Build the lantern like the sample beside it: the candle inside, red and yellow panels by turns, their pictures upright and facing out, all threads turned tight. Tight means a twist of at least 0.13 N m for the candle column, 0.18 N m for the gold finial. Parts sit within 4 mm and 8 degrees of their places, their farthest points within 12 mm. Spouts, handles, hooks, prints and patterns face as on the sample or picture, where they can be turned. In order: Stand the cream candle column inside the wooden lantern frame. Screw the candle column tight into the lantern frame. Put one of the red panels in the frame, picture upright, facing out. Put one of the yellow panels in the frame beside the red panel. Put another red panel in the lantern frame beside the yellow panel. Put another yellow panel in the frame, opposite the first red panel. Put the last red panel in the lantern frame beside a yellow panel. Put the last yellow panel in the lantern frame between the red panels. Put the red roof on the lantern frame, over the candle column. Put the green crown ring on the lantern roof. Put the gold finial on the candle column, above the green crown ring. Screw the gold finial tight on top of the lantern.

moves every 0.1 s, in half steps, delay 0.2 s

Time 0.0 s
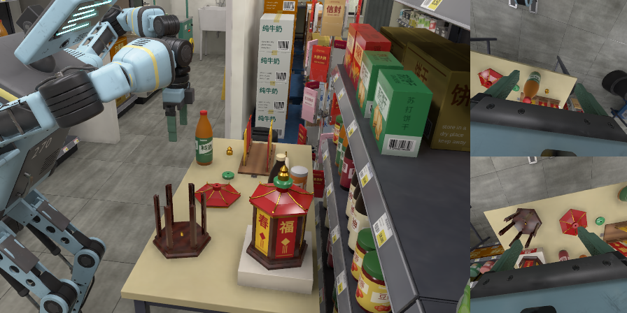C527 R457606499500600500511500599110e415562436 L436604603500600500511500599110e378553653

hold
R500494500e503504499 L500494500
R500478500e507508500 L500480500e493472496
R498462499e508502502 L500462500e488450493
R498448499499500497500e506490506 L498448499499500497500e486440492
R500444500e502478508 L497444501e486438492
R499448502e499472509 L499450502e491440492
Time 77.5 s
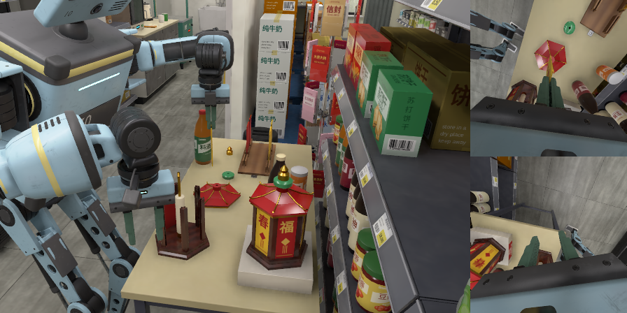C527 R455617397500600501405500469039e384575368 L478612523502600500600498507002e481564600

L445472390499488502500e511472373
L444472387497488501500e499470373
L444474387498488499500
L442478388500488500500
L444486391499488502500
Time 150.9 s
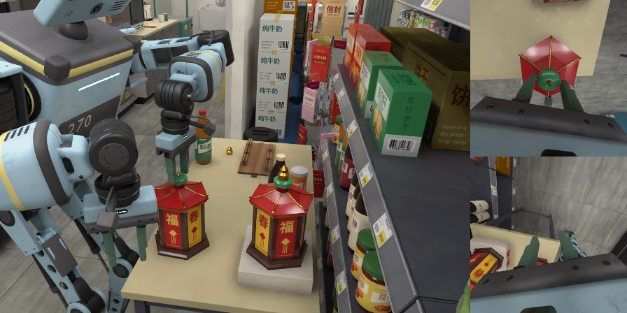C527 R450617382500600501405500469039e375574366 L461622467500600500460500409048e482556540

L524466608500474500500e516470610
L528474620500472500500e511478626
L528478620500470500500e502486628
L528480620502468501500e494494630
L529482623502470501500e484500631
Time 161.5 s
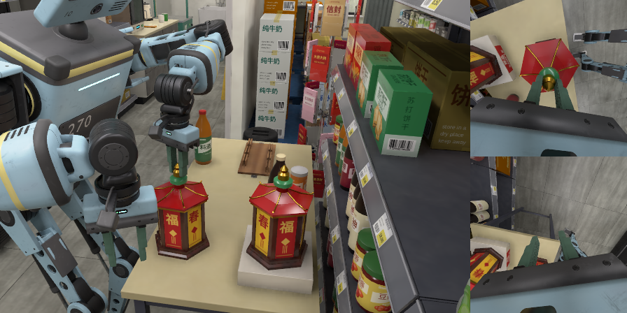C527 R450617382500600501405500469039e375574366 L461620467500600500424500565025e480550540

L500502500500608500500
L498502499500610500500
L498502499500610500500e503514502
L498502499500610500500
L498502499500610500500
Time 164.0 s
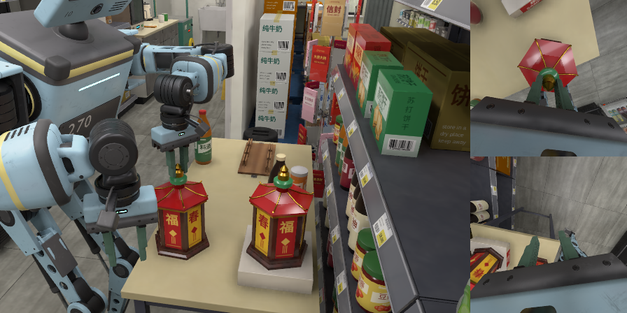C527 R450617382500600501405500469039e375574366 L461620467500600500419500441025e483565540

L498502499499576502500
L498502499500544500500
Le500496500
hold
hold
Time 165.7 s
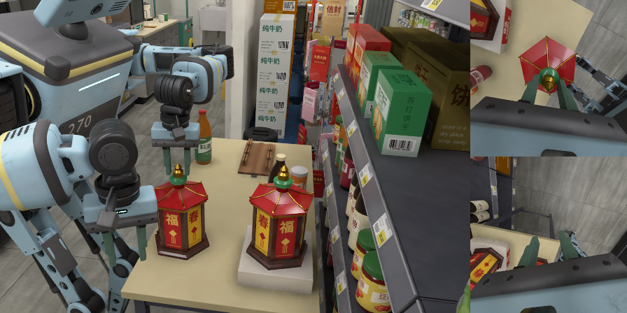C527 R450617382500600501405500469039e375574366 L461620467500600500400500494036e483566540

L500500500500390500500
L500500500500390500500e499490502
L500500500500390500500
L500500500500390500500
L500502500500390500500e500494500
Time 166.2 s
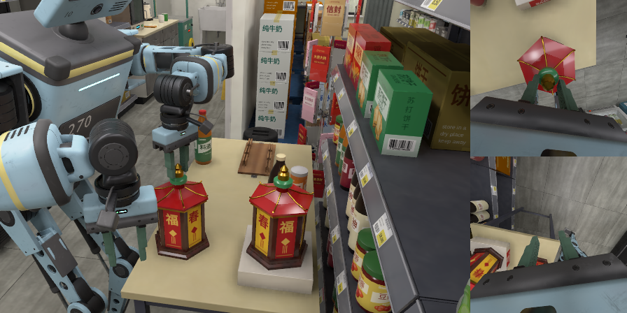C527 R450617382500600501405500469039e375574366 L461620467500600500448500414036e483565540

L500500500500390500500
L500500500500390500500e498488499
L500500500500388500500
L500500500500388500500
L500502500499390502500e500492500
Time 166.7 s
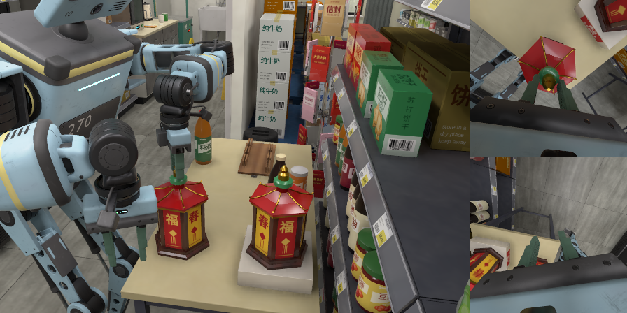C527 R450617382500600501405500469039e375574366 L461620467500600500545500411036e483563540

L500500500499390502500
L500498500500390500500
L500498500502390501500e497486498
L500502500502390501500
L500500500500390500500
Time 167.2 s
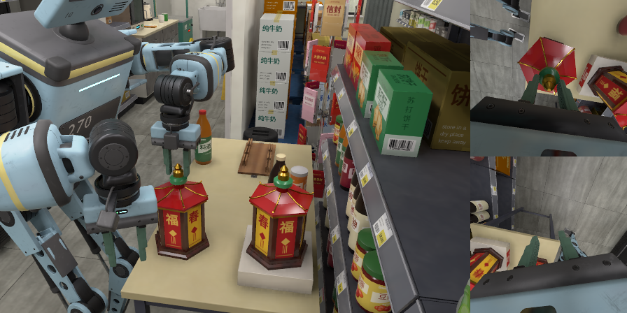C527 R450617382500600501405500469039e375574366 L461620467500600499600500502036e482560540

L500502500500390500500e499488502
L502500501500390500500
L500498500500390500500
L500498500500390500500e497486501
L500500500500390500500
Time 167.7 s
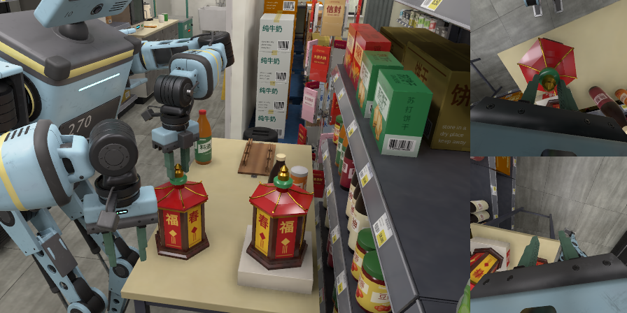C527 R450617382500600501405500469039e375574366 L461620467500600500559500580036e482557540

L500500500500390500500e496480500
L500502500499390502500
L500500500500390500500
L500500500500402500500
L500500500500420500500e496484500
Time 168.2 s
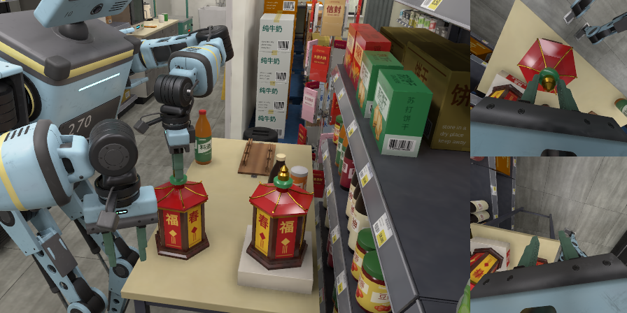C527 R450617382500600501405500469039e375574366 L461620467500600500463500593036e481553540

L500500500500450500500
L500498500500480500500
hold
L500500500
L500500500500500500464
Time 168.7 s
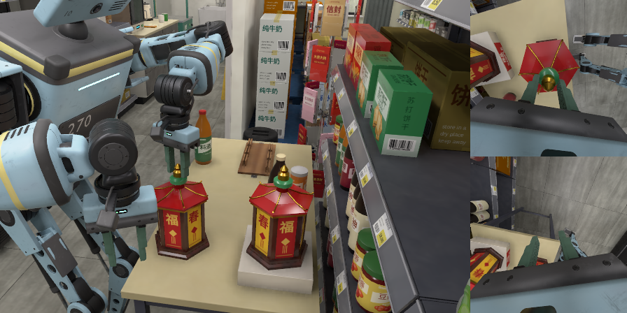C527 R450617382500600501405500469039e375574366 L461620467500600500417500556036e480551540

hold
hold
hold
L500502500500530500500
L500504500500562500500
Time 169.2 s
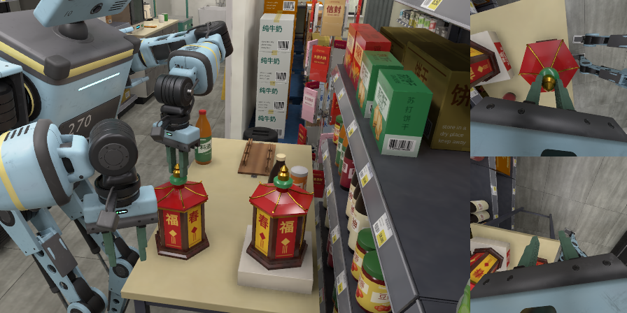C527 R450617382500600501405500469039e375574366 L461620467500600500417500556026e480551540

L500504500500588500500
L500504500500602500500e503512499
L500504500500610500500
L500504500500612500500
L500504500500610500500
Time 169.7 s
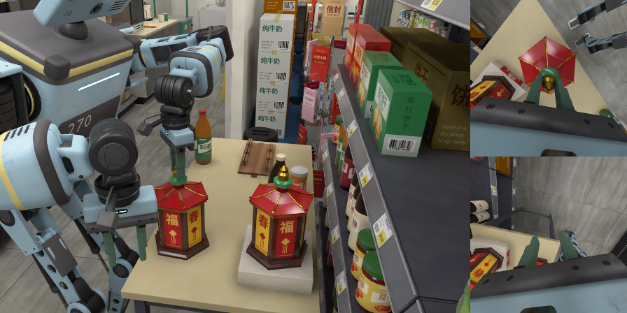C527 R450617382500600501405500469039e375574366 L461620467500600500461500592026e481553540

L500504500500610500500e503512502
L500504500500612500500
L500504500500612500500
L500504500499612502500e502510501
L498504499499612502500
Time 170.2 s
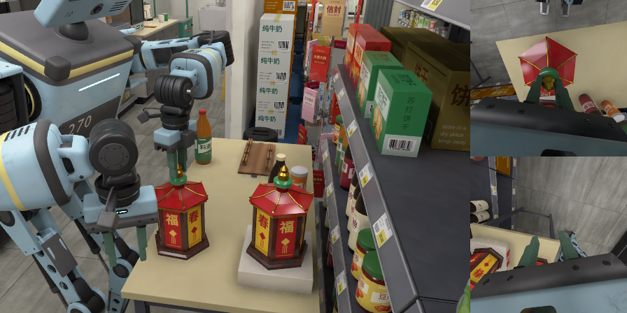C527 R450617382500600501405500469039e375574366 L461620467500600500566500575026e482558540

L498504499500610500500
L498504499499610502500
L498504499499612502500e503514502
L498504499499612502500
L498504499499612502500
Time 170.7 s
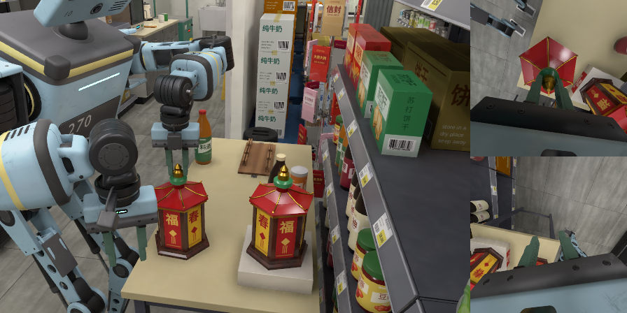C527 R450617382500600501405500469039e375574366 L461620467500600500600500494026e482561540

L498504499499612502500e500506500
L498504499500610500500
L498504499500610500500
L498504499500610500500
L498504499500612500500e502510501
